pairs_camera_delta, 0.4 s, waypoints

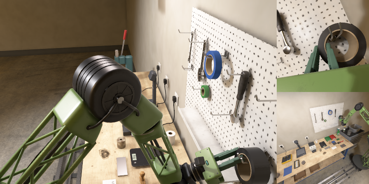R 331 195 809, 88 -43 -20, 12 60 -79, 21. Base. Camera 1137, -2 -89 -46

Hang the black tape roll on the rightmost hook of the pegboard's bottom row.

position x=-1 y=+5 z=+3 rotation rx=-0.2 ry=+0.1 rz=-0.1 grip=-21 | base forward=+0 left=+0 turn_left=+0.0
